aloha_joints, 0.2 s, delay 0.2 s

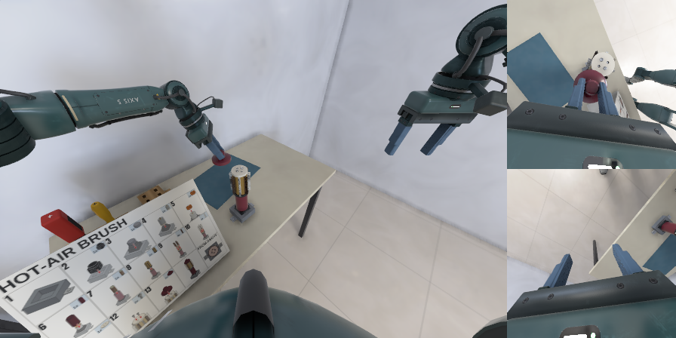R joints 136 61 -122 96 -69 96 -150, 442 -360 414, 1 0 -100, 0 100 0, 75. L joints 103 31 -107 72 -56 65 132, 579 111 309, 6 -45 -89, -99 -16 1, 24. Torso joints 432. Base. Head 0 40. Camera 114 0 630, 76 0 -64, 0 -100 0
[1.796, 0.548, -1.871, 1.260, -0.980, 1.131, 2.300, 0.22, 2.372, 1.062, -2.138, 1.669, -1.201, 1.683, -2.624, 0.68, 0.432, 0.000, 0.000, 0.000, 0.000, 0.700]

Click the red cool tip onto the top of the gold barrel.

[1.706, 0.312, -1.818, 1.013, -0.947, 1.197, 2.139, 0.00, 2.372, 1.062, -2.137, 1.669, -1.200, 1.683, -2.623, 0.68, 0.432, 0.000, 0.000, 0.000, -0.001, 0.700]
